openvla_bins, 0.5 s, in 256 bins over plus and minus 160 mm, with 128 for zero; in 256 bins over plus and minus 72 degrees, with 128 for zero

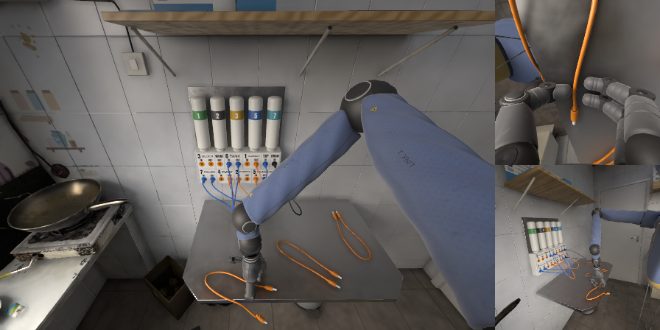R 29 467 717, 9 86 50, 25 -50 83, 18, tips 0 -21 158, 15 19 160, -15 20 160. Base. Head 7 31. Camera 773, 0 -86 -51

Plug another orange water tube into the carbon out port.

139 130 124 128 128 128 31 128 128 128 128 128 128 128 128 128 128 128 128 128 128
